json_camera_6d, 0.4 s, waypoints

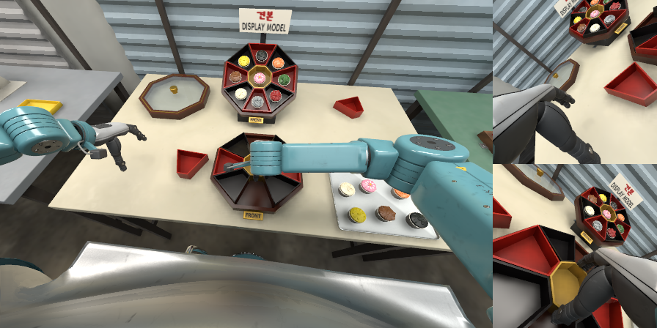R 37 3 581, 0 54 84, 10 -84 53, 88, tips 16 -4 124, 21 99 125, 4 99 125. L -351 -39 530, 0 54 84, -15 83 -53, 96, tips 15 12 123, 21 -105 124, 4 -105 125. Base. Head 6 57. Camera 528, 0 -54 -84
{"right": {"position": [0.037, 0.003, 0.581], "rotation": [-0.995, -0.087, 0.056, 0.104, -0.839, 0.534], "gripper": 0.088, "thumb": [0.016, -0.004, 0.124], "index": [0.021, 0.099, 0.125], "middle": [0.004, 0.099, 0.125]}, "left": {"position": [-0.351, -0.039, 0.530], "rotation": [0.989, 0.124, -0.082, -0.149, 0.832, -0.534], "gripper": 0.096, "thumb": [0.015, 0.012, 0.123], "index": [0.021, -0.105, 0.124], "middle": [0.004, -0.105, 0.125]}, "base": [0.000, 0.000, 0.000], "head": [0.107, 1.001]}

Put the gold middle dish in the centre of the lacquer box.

{"right": {"position": [0.037, 0.004, 0.581], "rotation": [-0.995, -0.087, 0.056, 0.104, -0.839, 0.534], "gripper": 0.096, "thumb": [0.016, -0.012, 0.123], "index": [0.021, 0.106, 0.124], "middle": [0.004, 0.106, 0.125]}, "left": {"position": [-0.351, -0.038, 0.530], "rotation": [0.989, 0.124, -0.082, -0.149, 0.832, -0.534], "gripper": 0.096, "thumb": [0.015, 0.012, 0.123], "index": [0.021, -0.105, 0.124], "middle": [0.004, -0.106, 0.125]}, "base": [0.000, 0.000, 0.000], "head": [0.107, 1.000]}
